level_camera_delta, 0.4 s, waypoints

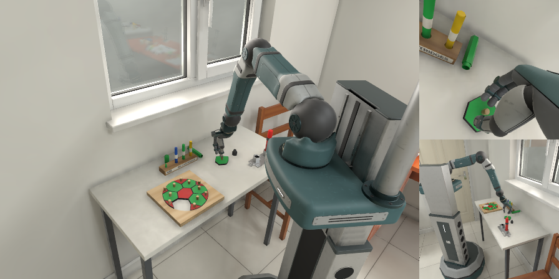R 83 798 1175, 7 98 -19, -33 21 92, 26, tips 15 26 124, 24 67 125, 6 68 125. Base. Camera 859, 2 52 85, 100 -4 0

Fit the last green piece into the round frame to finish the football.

R515517520499504500499t500499500i500500500m500500500 B500500500
